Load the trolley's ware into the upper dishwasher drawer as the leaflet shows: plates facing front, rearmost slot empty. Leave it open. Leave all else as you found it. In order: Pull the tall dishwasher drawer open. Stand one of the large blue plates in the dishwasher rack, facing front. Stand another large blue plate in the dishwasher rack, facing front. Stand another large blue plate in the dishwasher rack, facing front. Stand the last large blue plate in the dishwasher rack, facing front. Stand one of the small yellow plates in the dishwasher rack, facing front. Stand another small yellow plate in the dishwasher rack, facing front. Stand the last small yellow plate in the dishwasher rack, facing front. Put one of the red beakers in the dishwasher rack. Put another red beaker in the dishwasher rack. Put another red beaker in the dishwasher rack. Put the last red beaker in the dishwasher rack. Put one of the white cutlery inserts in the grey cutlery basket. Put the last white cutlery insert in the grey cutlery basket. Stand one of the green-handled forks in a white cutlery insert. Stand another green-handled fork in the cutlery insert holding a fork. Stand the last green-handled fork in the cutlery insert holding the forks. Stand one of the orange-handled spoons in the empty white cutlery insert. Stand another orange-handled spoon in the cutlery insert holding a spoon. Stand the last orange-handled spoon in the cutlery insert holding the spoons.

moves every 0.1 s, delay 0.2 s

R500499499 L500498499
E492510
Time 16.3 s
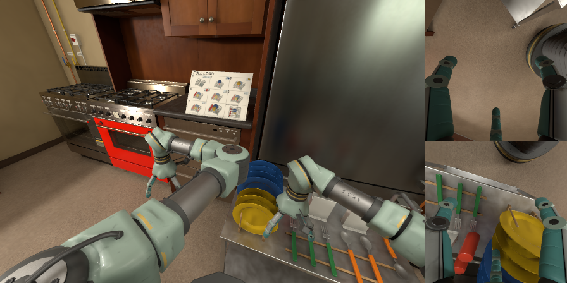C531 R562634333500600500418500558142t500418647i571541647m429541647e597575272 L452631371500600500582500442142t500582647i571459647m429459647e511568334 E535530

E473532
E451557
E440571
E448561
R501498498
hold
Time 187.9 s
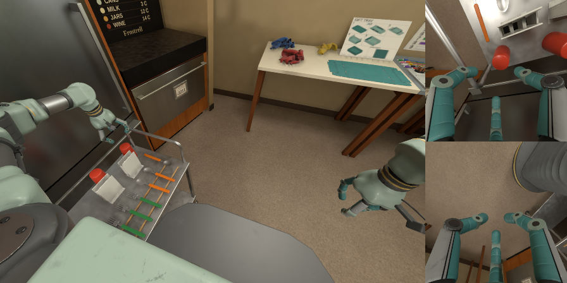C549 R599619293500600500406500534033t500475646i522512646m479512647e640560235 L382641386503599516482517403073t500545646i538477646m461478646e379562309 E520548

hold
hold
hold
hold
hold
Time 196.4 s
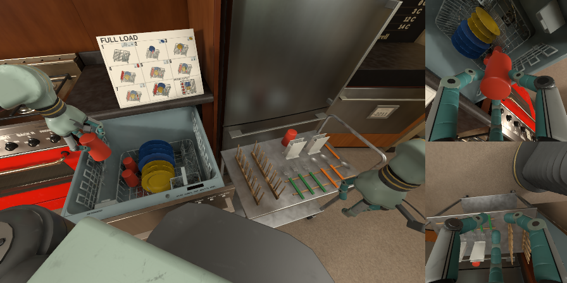C549 R600619293500600500406500534033t500475646i522512646m479512647e641560235 L391605344498599517508517402049t500533646i528484646m472484646e361551272 E520548

hold
hold
hold
hold
hold
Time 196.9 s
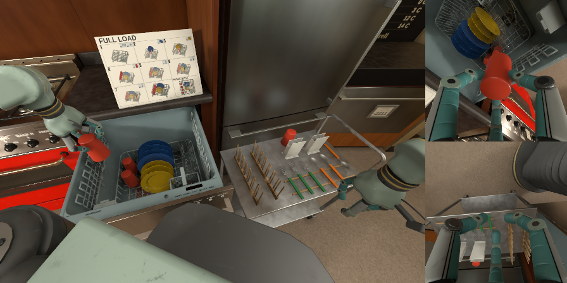C549 R599619293500600500406500534033t500475646i522512646m479512647e641560236 L390605344499599517509517402049t500533646i528484646m472484646e360551271 E520548

Lt500487495i486510495m515510494
hold
L500501498
L499515498
L499532497
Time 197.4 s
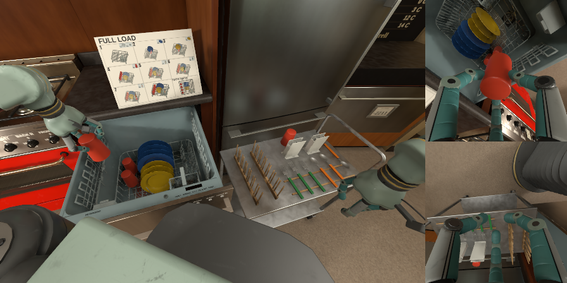C549 R599619293500600500406500534033t500475646i522512646m479512647e640560236 L390605344498599517509517402049t500533646i528485646m472484646e360551271 E520548

L498548497500499500500
L497557496
L496561496
L496563495500499499500e502506513
Re499502501 L497563495e504508517
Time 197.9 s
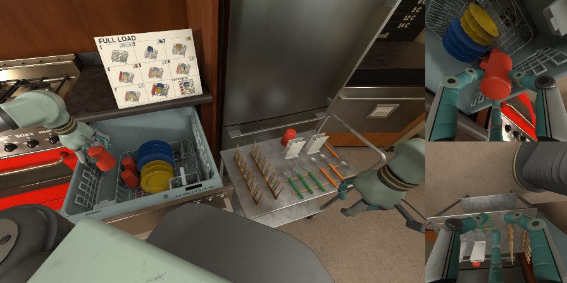C549 R599619293500600500406500534033t500475646i522512646m479512647e640560236 L389623343498599516510517402049t500533646i528485646m472484646e360552271 E520548

L497563496499499499500e506509522
L498560497
L498561496
L499559497
L500558498
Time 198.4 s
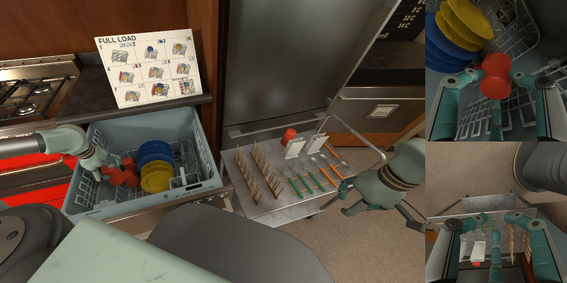C549 R599619293500600500406500534033t500475646i522512646m479512647e640560236 L388652342499599515511515402049t500533646i528485646m472484646e362554279 E520548

L500557499
L500556499
L500554499
L500550498
L501538498
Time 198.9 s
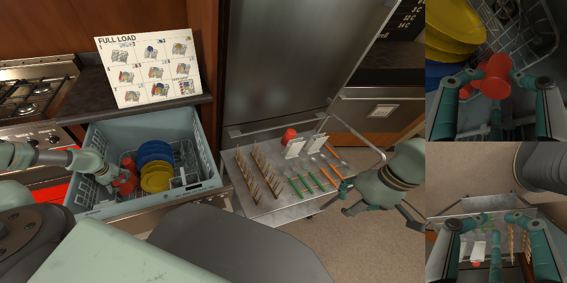C549 R599619293500600500406500534033t500475646i522512646m479512647e640560235 L387679342499599515511515402049t500533646i528485646m472484646e369562294 E520548

L500525498
L500515499
L500511499
L501507499
hold
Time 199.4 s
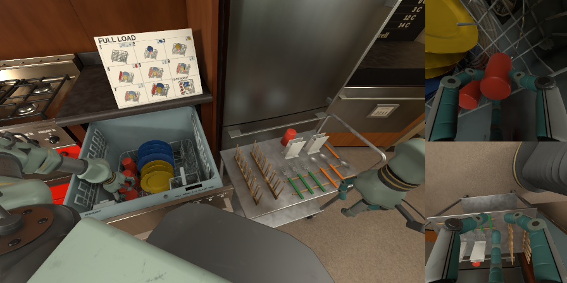C549 R599619293500600500406500534033t500475646i522512646m479512647e640560235 L387694341499599515511515402049t500533646i528485646m472484646e376571303 E520548

hold
hold
hold
L500499499
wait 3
Lt500492498i491505497m508506497
Lt500499500i498501500m502501500
Lt500501500i501499500m499499500
Lt500502500i502499500m498499500
Lt500503500i503499500m497499500
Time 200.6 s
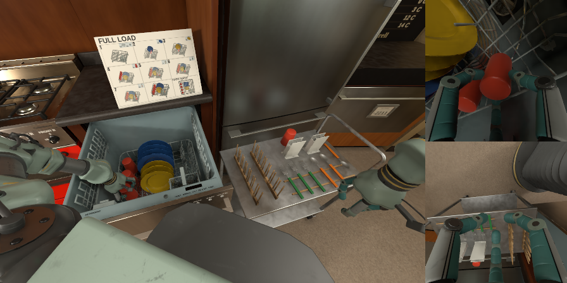C549 R599619293500600500406500534033t500475646i522512646m479512647e640560235 L387695342499599515511515402051t500534646i529484646m471483646e377573304 E520548

Lt500503500
Li502499500m498499500
Li502498500m498499500
L501493499m498499500
L500481499t500501500
L500468499
L500456499
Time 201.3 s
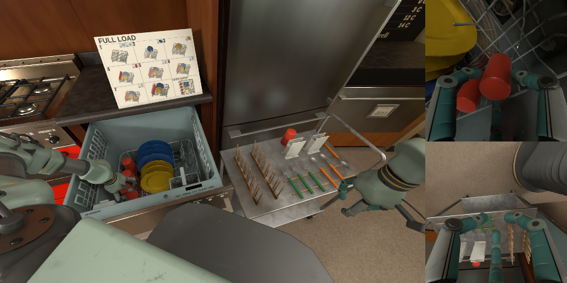C549 R599619293500600500406500534033t500475646i522512646m479512647e640560235 L387695341499599515511515402059t500538646i533482646m468482646e377573304 E520548

L501449498
L501443497
L501440496
L502439496
L502438497
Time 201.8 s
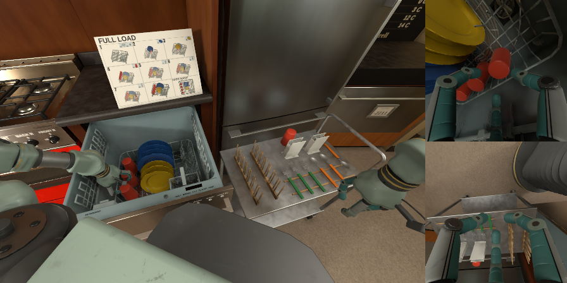C549 R599619293500600500406500534033t500475646i522512646m479512647e640560235 L387676341499599516511516402061t500538646i533481646m467481646e369562294 E520548

L502438497
L502438498
L503439499e491492474
L508442505499501500500t500507500i506496500m494496500e496497486
L516448515498503500500
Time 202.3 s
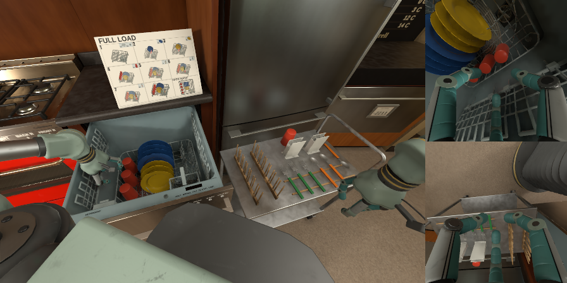C549 R599619293500600500406500534033t500475646i522512646m479512647e640560236 L388649340499599516511516402061t500538646i533481646m467481646e362553278 E520548

L525456527497504500500
L531467537496506501500i502499500
L535475542496506501500
L536479544496507501500
L534481541496506500500
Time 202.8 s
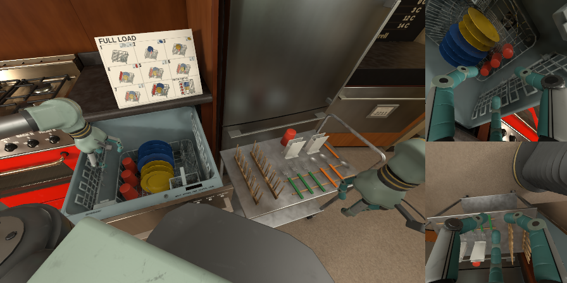C548 R599619293500600500406500534033t500475646i522512646m479512647e640560236 L395627348500599513506513401074t500545646i539478646m461478646e363553281 E520548

L528484533497505500500
L521488523498504500500
L511493512
hold
hold
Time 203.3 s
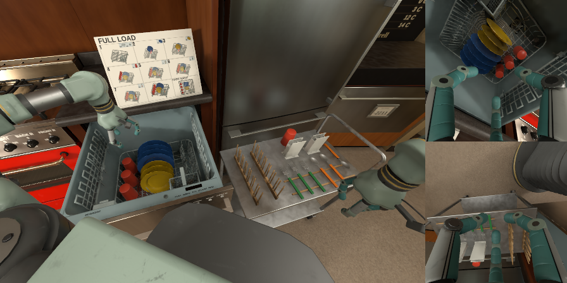C549 R599619293500600500406500534033t500475646i522512646m479512647e640560235 L409620365500600507497507400074t500545646i539478646m461477646e372555300 E520548

hold
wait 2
L500499499
hold
L500499499
hold
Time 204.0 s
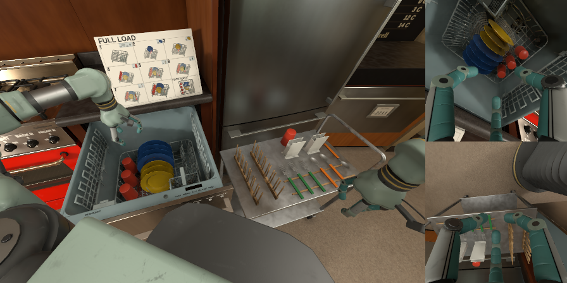C549 R599619293500600500406500534033t500475646i522512646m479512647e640560235 L410620366500600507496507400074t500545646i539478646m461477646e373555302 E520548

hold
B501498497
B504490487
B509478470
B513465453
L508496499 B517454439
B519447431
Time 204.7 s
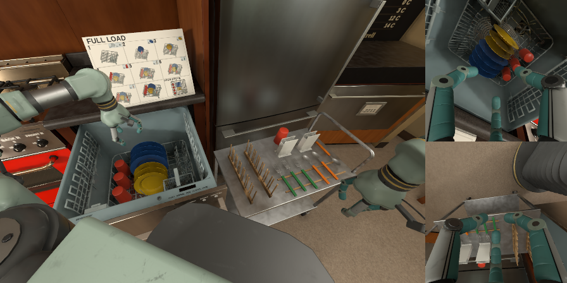C549 R601618293501600500406501534033t500475646i522512646m479512647e641560238 L412621366501600507497507400074t500545646i539478646m461477646e373555300 E520548

B519445429
B518448432
B516455440
B512466453
B507479471
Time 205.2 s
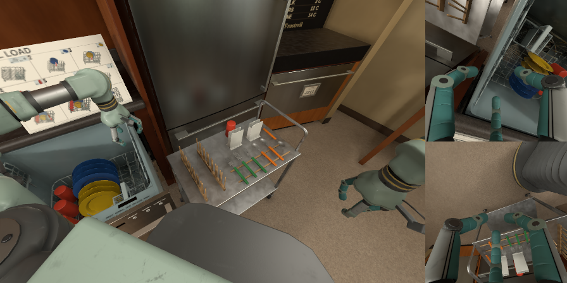C549 R598619293499600500406499534033t500475646i522512646m479512647e635560237 L409620366500600507496507400074t500545646i539478646m461477646e367555298 E520548

B504491486
B508496487
B518493473
B529486455
B538481440
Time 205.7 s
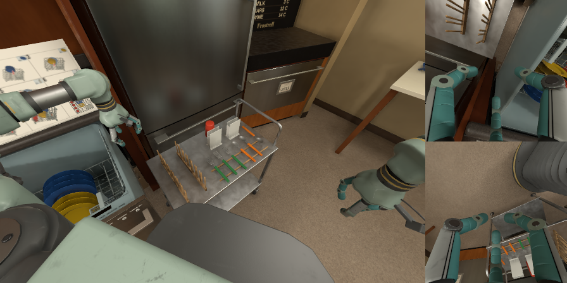C548 R599618294500600501406500534033t500475646i522512646m479512647e640560237 L410620367501600507497507400074t500545646i539478646m461477646e373555301 E520548

B544477432
B547476428
B545477430
B539480437
B531484450
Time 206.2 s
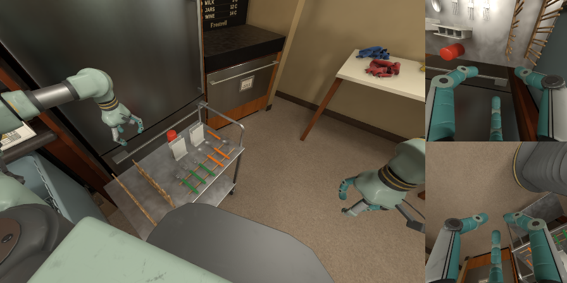C549 R599620293499600500406499534033t500475646i522512646m479512647e637560236 L410620366500600506496506400074t500545646i539478646m461477646e369555297 E520548

B521490466
B510495483
hold
hold
hold
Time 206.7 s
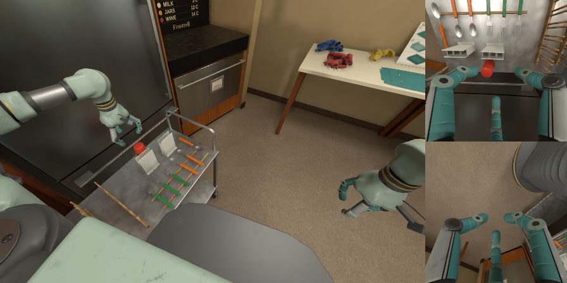C549 R598619292499600500406499534033t500475646i522512646m479512647e638560234 L409620365500600507497507400074t500545646i539478646m461477646e371554300 E520548

hold
hold
hold
hold
hold
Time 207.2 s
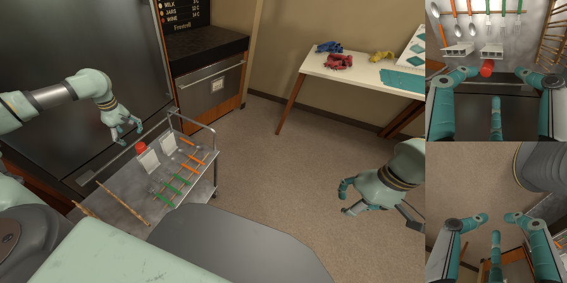C549 R599619293500600500406500534033t500475646i522512646m479512647e640560235 L410620366500600507496507400074t500545646i539478646m461477646e373555302 E520548

hold
hold
hold
L496504512
L490509525
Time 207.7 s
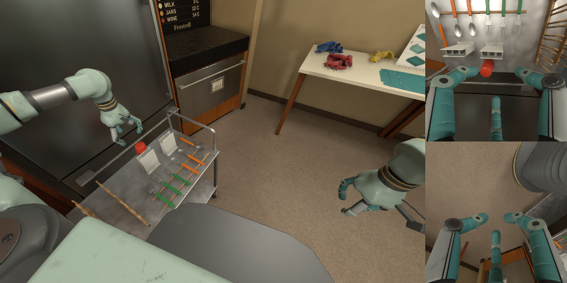C549 R599619293500600500406500534033t500475646i522512646m479512647e640560235 L410620366500600507497507400074t500545646i539478646m461477646e373555302 E520548

L485516538
L483521544
L483530542
L486538536
L490547523
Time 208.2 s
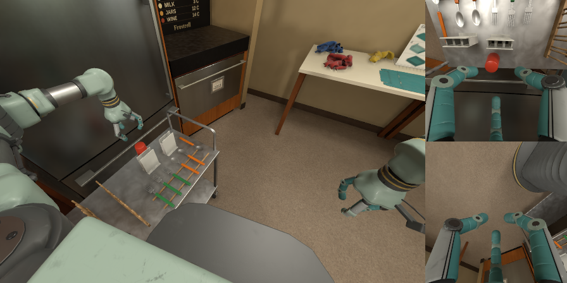C549 R599619293500600500406500534033t500475646i522512646m479512647e640560235 L405627380500600506497506400074t500545646i539478646m461477646e379557309 E520548

L494550513
L497545505
L499534501
L500519499
hold
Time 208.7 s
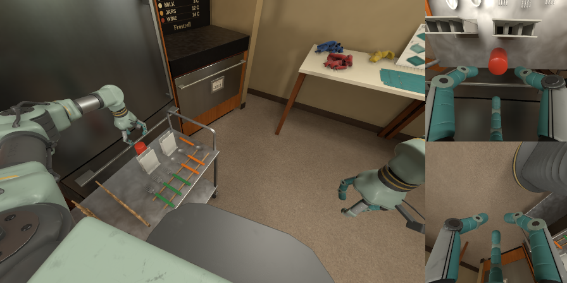C549 R599619293500600500406500534033t500475646i522512646m479512647e640560235 L401647389500600506496506400074t500545646i539478646m461477646e388567318 E520548

L501500499
hold
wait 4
L501497499
hold
hold
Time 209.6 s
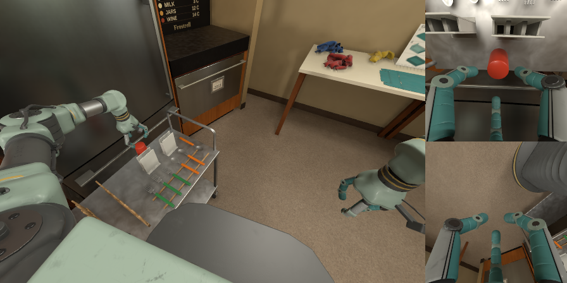C549 R599619293500600500406500534033t500475646i522512646m479512647e640560235 L401651389500600507496507400074t500545646i539478646m461477646e390569319 E520548

hold
L500511498
L500523498t500497500i498501500m502502500
L500532498i495502500m504503500
L500531499i498501500m502501500
L500526499t500496500i494503499m506503499
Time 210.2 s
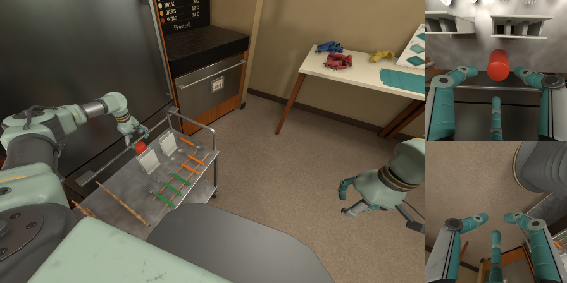C549 R599619293500600500406500534033t500475646i522512646m479512647e640560235 L401654389500600507497507400073t500545646i539478646m461478646e391571319 E520548

L500520498t500499500i501500500m500499500
L500511498i501500500m499499500
Lm498499501
hold
L501498499t500496500i497502500m503502500
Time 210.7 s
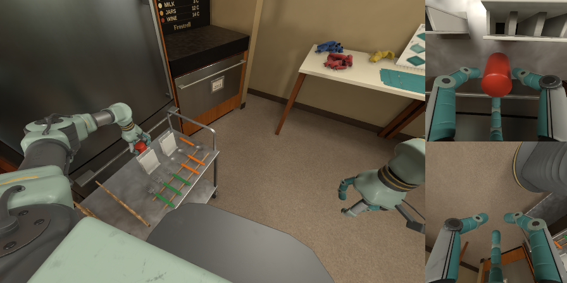C549 R599619293500600500406500534033t500475646i522512646m479512647e640560235 L401666389500600507496507400066t500541646i535480646m465479646e395577320 E520548

Li496502500m504503500
Lt500496500m504503500
Lt500496500i496502500m504503500
Lt500496500i496502500m505502500
Lt500496500i496502500m505502500
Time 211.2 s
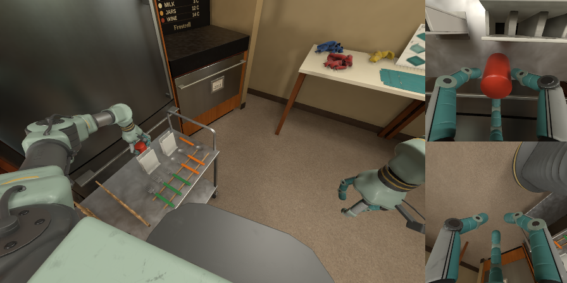C549 R599619293500600500406500534033t500475646i522512646m479512647e640560235 L401666389500600507496507400060t500538646i533481646m467481647e395578321 E520548

Lt500496500i496502500m505502500
Lt500501500i501500500m504503500
Lt500498499i498502499m503502499
Lt500493498i491506497m508505497
Lt500487496i484509494m514508494
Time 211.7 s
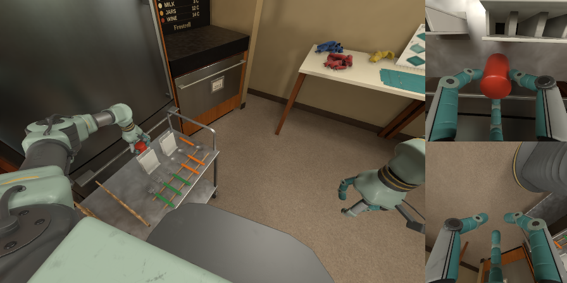C549 R599619293500600500406500534033t500475646i522512646m479512647e640560235 L401666389500600507496507400052t500535647i530483647m473484647e395578321 E520548

Lt500486496i483509494m516509494
L500496499m515509494
L500487499
L501474499i484510494e493485499
L501458499e488476498
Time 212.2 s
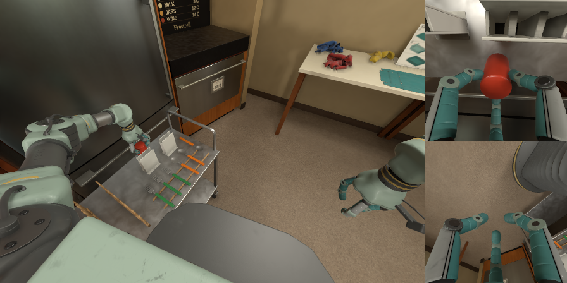C549 R599619293500600500406500534033t500475646i522512646m479512647e640560235 L401666389500600507496507400048t500533646i528483646m474485646e395578321 E520548

L500447498
L500438499
L500435498
L499435494500498500500
L497438487500495500500
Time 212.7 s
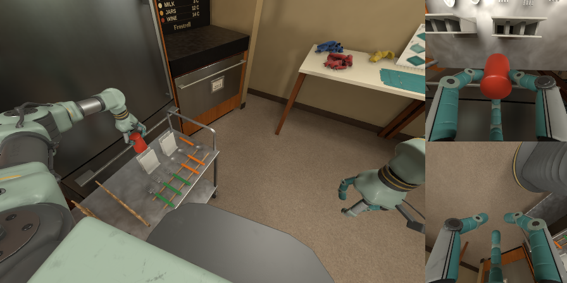C549 R599619293500600500406500534033t500475646i522512646m479512647e640560235 L401646389500600507496507400048t500533646i528484646m474485646e389567318 E520548

L493449474500488500500
L490460462500483500500
L487473454499479500500
L486481451499478500500
L486486451499477500500
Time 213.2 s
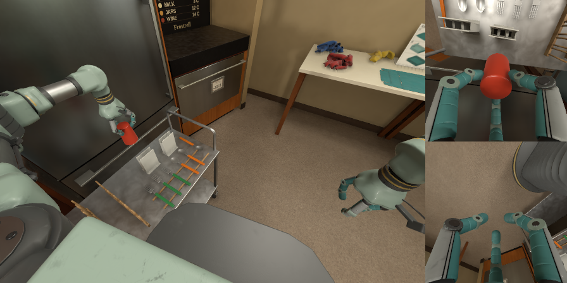C549 R599619293500600500406500534033t500475646i522512646m479512647e640560235 L398623379499600508512508401048t500533646i528484646m474485646e379557309 E520548

L486486451500477500500
L487486452500477499500
L486485451500477499500
L486486451499477500500
L486486451499478500500
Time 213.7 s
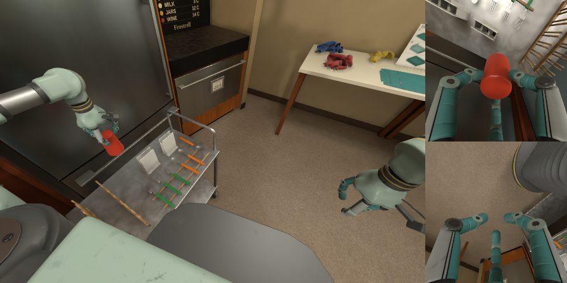C549 R599619293500600500406500534033t500475646i522512646m479512647e640560235 L392616358497600507545507411048t500533646i528484646m474485646e367553291 E520548

L487486452500478500500e487496460
L487486451500478500500e489496456
L487486451500477500500e491496456
L486486451499477500500e493492455
L486485451499477500500i485510495e495491454
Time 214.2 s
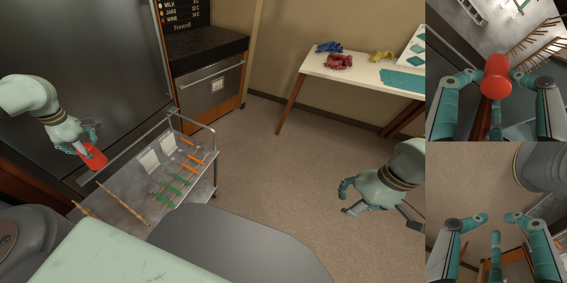C549 R599619293500600500406500534033t500475646i522512646m479512647e640560235 L386611337495600505573508432048t500533646i528484646m474485646e360551271 E520548

L486486452499478500500e498490456
L488487457500480500500e500492460
L490490465500484500500
L494493478500490500500
hold
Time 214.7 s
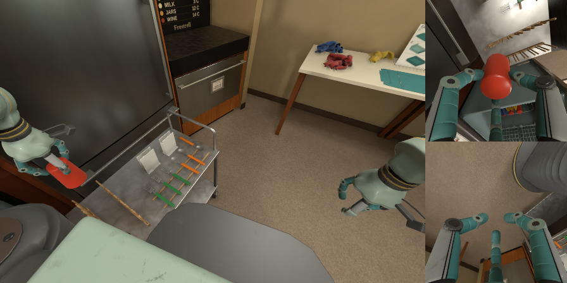C549 R599619293500600500406500534033t500475646i522512646m479512647e640560236 L379605316493600503591507460048t500533646i528484646m474485646e358547250 E520548

hold
hold
hold
B499500501
B494503510
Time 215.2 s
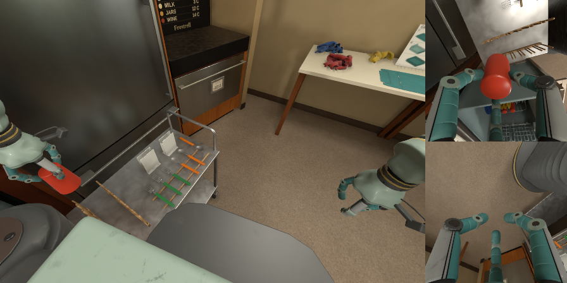C549 R599619293500600500406500534033t500475646i522512646m479512647e640560236 L378605313493600502594507466048t500533646i528484646m474485646e358546245 E520548

B483509525
L499498497 B471515543
B460520558
B454522567
B452523570
